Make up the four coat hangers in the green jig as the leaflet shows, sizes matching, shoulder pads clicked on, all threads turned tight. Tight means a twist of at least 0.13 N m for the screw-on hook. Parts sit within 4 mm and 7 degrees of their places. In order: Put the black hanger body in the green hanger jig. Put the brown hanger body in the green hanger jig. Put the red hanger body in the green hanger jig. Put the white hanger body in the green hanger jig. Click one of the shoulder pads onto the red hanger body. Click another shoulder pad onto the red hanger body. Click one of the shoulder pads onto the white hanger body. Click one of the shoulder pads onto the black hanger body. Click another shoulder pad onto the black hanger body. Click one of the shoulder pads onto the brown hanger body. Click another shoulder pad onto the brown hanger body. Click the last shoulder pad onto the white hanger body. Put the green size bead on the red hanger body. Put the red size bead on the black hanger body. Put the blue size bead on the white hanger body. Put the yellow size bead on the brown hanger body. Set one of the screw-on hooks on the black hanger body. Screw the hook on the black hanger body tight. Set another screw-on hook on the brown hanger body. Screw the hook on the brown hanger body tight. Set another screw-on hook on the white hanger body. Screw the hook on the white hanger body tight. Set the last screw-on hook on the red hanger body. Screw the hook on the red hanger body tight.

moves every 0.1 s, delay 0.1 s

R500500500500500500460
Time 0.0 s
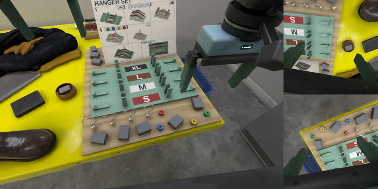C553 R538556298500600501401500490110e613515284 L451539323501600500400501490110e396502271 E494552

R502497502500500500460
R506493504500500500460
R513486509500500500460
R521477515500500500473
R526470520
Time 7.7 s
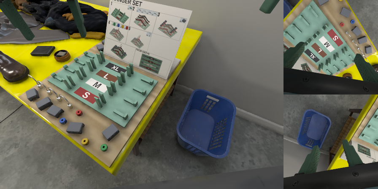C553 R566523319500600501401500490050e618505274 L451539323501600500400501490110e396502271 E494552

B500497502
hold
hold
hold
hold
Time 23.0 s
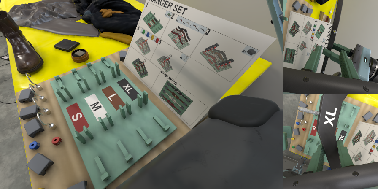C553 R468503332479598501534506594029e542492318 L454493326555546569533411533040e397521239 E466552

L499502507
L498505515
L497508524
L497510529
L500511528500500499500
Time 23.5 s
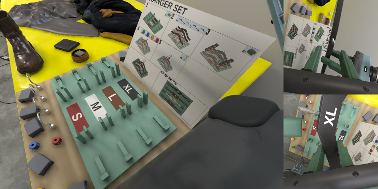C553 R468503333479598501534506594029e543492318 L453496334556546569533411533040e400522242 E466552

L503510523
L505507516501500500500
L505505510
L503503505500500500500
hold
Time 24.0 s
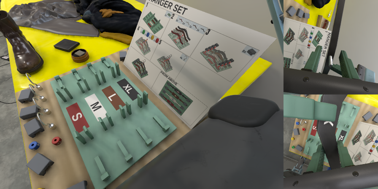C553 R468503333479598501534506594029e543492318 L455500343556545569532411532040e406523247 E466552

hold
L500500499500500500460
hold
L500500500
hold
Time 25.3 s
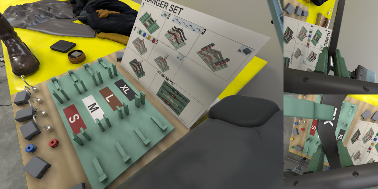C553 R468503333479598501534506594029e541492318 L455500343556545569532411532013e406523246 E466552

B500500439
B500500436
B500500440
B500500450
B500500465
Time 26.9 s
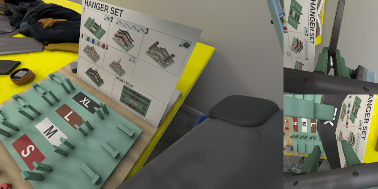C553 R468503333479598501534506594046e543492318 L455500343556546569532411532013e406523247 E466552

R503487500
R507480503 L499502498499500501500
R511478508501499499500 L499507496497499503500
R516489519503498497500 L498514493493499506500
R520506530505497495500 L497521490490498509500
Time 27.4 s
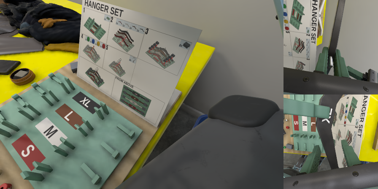C553 R471495334479598501533506594046e541489315 L455501343555548569534412534013e406523247 E466552

R523519539506496494500 L496527488487497511500
R524526542506496493500 L496529486486498512500
R524528542506496493500 L495529485485498512500
R523527542506496493500 L495528484485497512500
R523527543506495494500 L496528484486497512500
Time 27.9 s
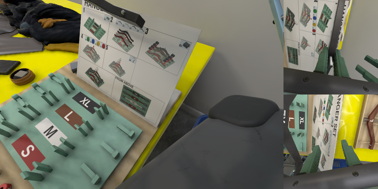C553 R483504354490599510527493596046e546493320 L453516336540572556548431554013e406520246 E466552

R524528543507495494500 L495528484486498512500e503493500
R524528543507496493500 L495528485485498512500
R523527542506496493500 L495527484485497512500
R522530540505496494500 L495527484486497512500
R521533536504497496500 L495527484486498512500
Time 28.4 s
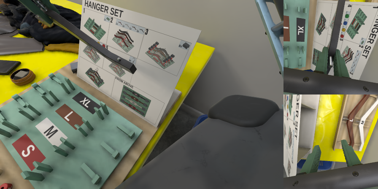C553 R495520377500598521517479596046e550501325 L450531327519592535558461572013e408517248 E466552

R519538531503499498500 L496526484485498512500e509496504
R517542527502500499500 L496526484485498512500e509491502
R515545524 L496530487488498510500e505495501
R514545524 L496535490491498508500e502501502
R514546524 L498542494494499505500e497510501
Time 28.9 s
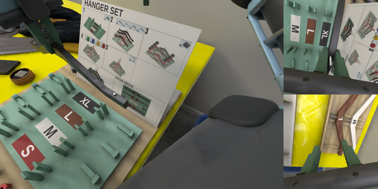C553 R505540394504597525514474596046e556511330 L448546319497599511560493580013e412515249 E466552

R515546523 L499544498e493517501
R515546523 L499538499e492517500
R514546523 L500526500
R514544523 L501513500
R514541521 L500504500
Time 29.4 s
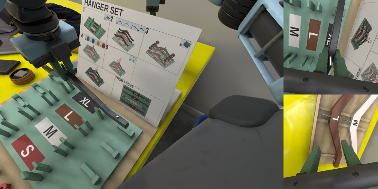C553 R513565407504597525514475596046e559524334 L448566317492600506559500581013e410521250 E466552

R511533516
R507522511
R503510506
R501503502
hold
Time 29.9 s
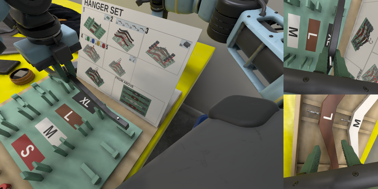C553 R518580414504597525514475596046e555532334 L447567317492600506559500581013e410522250 E466552

R500500500
hold
R501504500 L501503501498500499500
R501508501500500499500 L503508502497499497500
R502515502 L502512503497499497500
R502519501500501500500 L500514502
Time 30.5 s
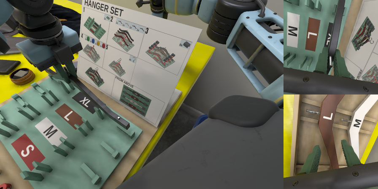C553 R518582415504597525514474596046e555533335 L448569318494600503559501581013e410523251 E466552

R502520501 L499514500
R501517501 L499510500
R500513501 L498506502501500500500
R500509501 L497503502
R500506501 L498503502501500501500
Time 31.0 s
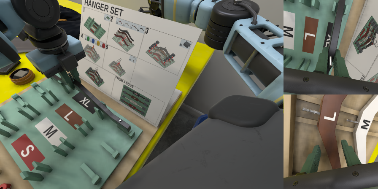C553 R519591415504597525515474596046e555537335 L448575318495600503559501581013e410527251 E466552

R500502500 L500504501
L500505500501500502500
L500506500502500502500
L500506500
L500505500501500501500
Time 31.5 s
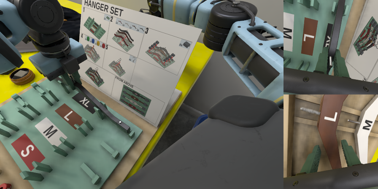C553 R518592416504597525515474596046e555538335 L448577318493600504559501581013e410528251 E466552

hold
L499502501
hold
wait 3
R499501501
hold
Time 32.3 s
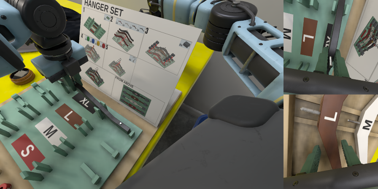C553 R518592416504597525515474596046e555538335 L448578318492600505559500581013e409528251 E466552

hold
hold
L500500500
hold
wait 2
R500500500500500500460 L500500501500500500523
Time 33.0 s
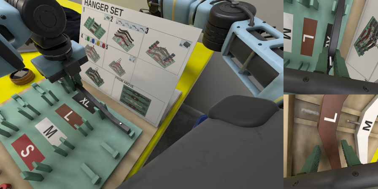C553 R518592416504597525515474596046e554538335 L448578318492600505559500581013e409528251 E466552

R500500500500500500460
R500500500500500500460 L500500500
hold
R500499500 L500499500
R500493499 L500493500
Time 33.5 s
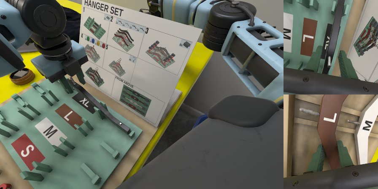C553 R518592416504597525515474596029e554538335 L448577318492600505559501581036e410528251 E466552

R499485498 L500484500
R498473496 L500471500502500499500
R497464494 L501462500503500498504
R494458489 L502458501506501495500
R491456484 L503459503509502492500e491484489
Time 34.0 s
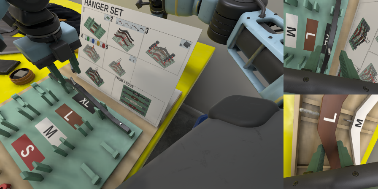C553 R517580413504597525515474596029e556533335 L448564319494599509559496580040e410523250 E466552

R487455481 L503460505512502490500e488485487
R485455478 L504461505513502489500
R485455477 L505462505514502488500
R485455477 L504462505514502488500
R485454477 L504461505514503489500
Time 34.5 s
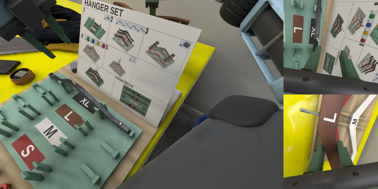C553 R511556402504597525515474595029e559521333 L450543321514594531558467574040e403517244 E466552

R484454477 L504460505514503489500
R485455477 L504460505514502488500e491496490
R485456476 L504461505513502488500
R484457475499500501500 L504460505514502489500
R482460472498501502500 L504459505514503489500
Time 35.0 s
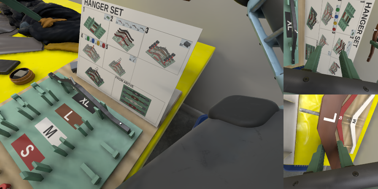C553 R502529388504597525515475596029e553507328 L452518324536576554550435558040e398516238 E466552

R479468467496502504500 L504460504514503488500
R476474461494503506500 L503460504514502488500
R473479457491504507500 L504461504513502489500e497501497
R472481455491504508500 L503464503512502490500e498499498
R472483455491504508500 L502473502509502492500e498500498
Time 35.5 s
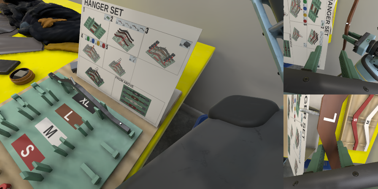C553 R489515366495599513522488597029e548500324 L454497326553552568536415537040e396517236 E466552

R472483455490504508500 L501484502506501495500e500500501
R472482455490504508500 L501493501
R472482455491504508500e493491493
R473482456491504508500
R476483460492503507500 L500500500
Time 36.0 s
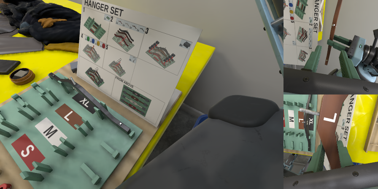C553 R475507344482598498529507595029e544497322 L454493327555546570533411532040e396517236 E466552

R482488471494502506500
R488492482496502504500
R495496492
hold
hold
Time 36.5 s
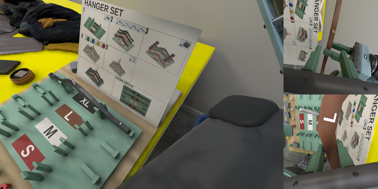C553 R468502333475597491532517593029e541495320 L454493327555546570533411533040e396517236 E466552

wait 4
R501500500
hold
hold
L500500501
L499503507
L498506514
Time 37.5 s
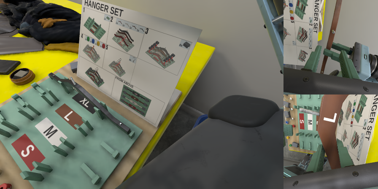C553 R468503333475597491532517593029e542495320 L454493327555546570533411533040e396517236 E466552

L497509523
L497511528500500499500
L500512528
L503511524
R500499500 L505508516500500500500
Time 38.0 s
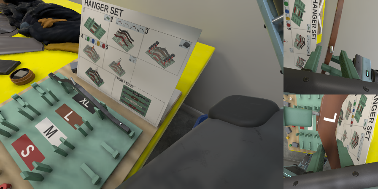C553 R468503333475597491532517593029e542495320 L453498339556546569532411533040e401519242 E466552

L505505509
L503502504
hold
hold
L500500500500500500460
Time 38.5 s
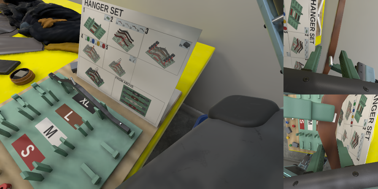C553 R468502333475597491531517593029e542495320 L455500344556546569532411533040e405520246 E466552

hold
hold
hold
hold
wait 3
R500500500500500500517
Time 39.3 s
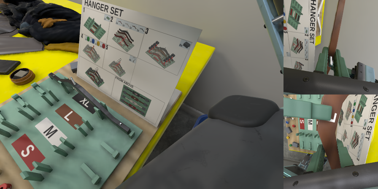C553 R468502333475596491531517593029e542495320 L455500344556545569532411533013e405520246 E466552

hold
hold
hold
R501496500
R503490501
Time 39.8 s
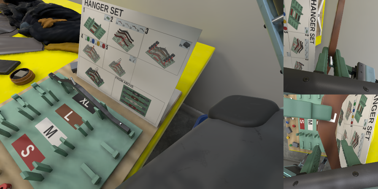C553 R468502333475596491531517593046e542495320 L455500344556546569532411533013e405520246 E466552

R506483504 L500501498499500501500
R510479509501499499500 L498505496497499502500
R515486517504498497500e498486489 L496512491495499505500
R519502527506497496500e506492496 L493519484491499508500
R522517536507497494500 L491525479488498510500
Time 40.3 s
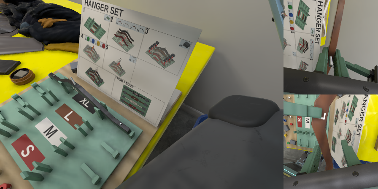C553 R475495340479598495529511595046e541490316 L454505340551555566538417540013e403519244 E466552

R523526541508497493500 L490528478486497511500e493490491
R524530542509496493500 L489529477485497512500
R524531541509496493500 L489528476485498512500
R524530542509496493500 L489528476485498512500
R523530542509496493500 L489528476486498512500
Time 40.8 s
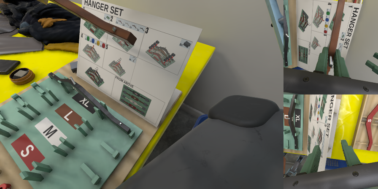C553 R486509360490599508524495597046e547494321 L449519328535578552550438560013e400515240 E466552

R523529542509496493500 L489528475486498512500
R523530541509496493500 L489527475485498513500
R522531539508496494500 L489526475485498513500
R521534536506497495500 L489526476486498512500e500494498
R519538531504498497500 L489526476486497512500
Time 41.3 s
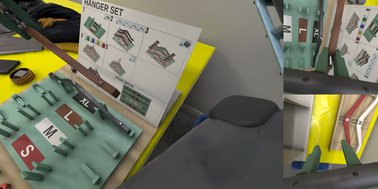C553 R498525382501597522515478596046e553502326 L443534315513595529559469574013e399514239 E466552

R516542527503499498500 L489526475485497512500
R516545525 L491529478487498510500e500499500
R515545524 L493534483490499508500e498498497
R515545523 L494539488493499506500e495506497
R515545523 L497544494e493517500
